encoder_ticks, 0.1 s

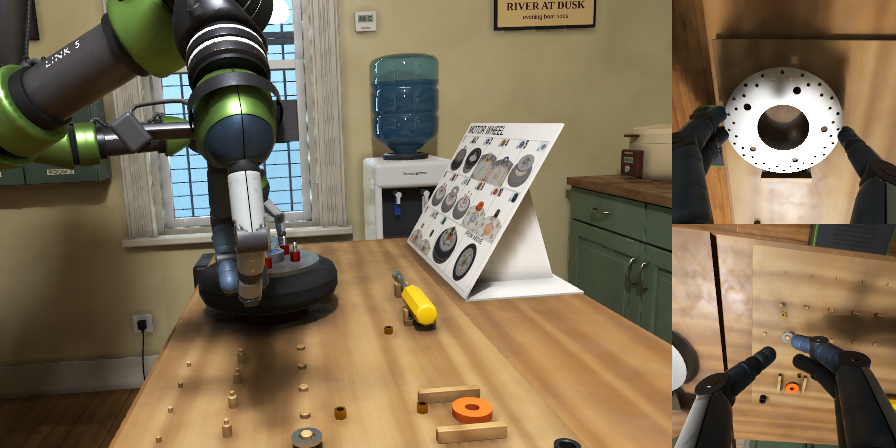R joints 15 0 115 -35 -94 -125, 447 -381 168, 0 0 -100, -20 98 0, 16, tips 0 -17 146, 12 16 147, -12 16 146. L joints 19 -19 112 11 -55 150, 396 334 49, 0 14 -99, 100 -8 -2, 114, tips 0 65 145, 12 -65 147, -12 -65 147. Torso joints 777. Base. Camera 486 -800 284, 7 98 -18, 100 -8 -4
2213,2045,3355,1648,983,625,16,0,-17,146,12,16,147,-12,16,146,2270,1836,3318,2175,1428,3749,114,0,65,145,12,-65,147,-12,-65,147,777,0,0,2048

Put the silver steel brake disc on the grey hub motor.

2214,2045,3355,1648,983,625,16,0,-17,145,12,17,147,-12,16,146,2263,1835,3341,2196,1396,3724,99,0,53,147,12,-56,149,-12,-55,148,777,0,0,2048
